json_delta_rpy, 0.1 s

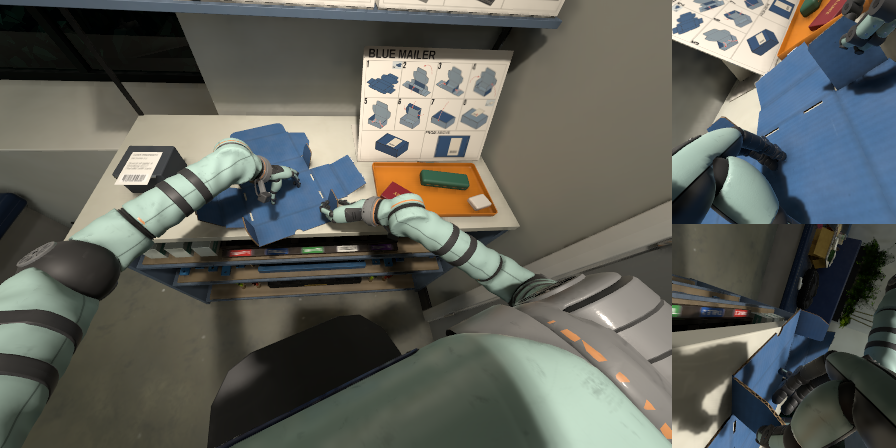R 448 -178 51, 85 -1 -53, 0 100 -3, 22, tips 13 22 105, 18 57 105, 3 56 105. L 556 -73 15, 0 1 -100, -46 89 1, 76, tips 12 5 104, 18 -84 105, 3 -83 105. Base. Camera 138 -30 530, 45 -23 -86, -37 -93 6

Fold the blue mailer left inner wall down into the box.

{"right": {"position": {"x": 0.1, "y": 0.8, "z": -0.9}, "grip": 0.27}, "left": {"position": {"x": -0.1, "y": -0.1, "z": -1.4}, "grip": 0.94}}
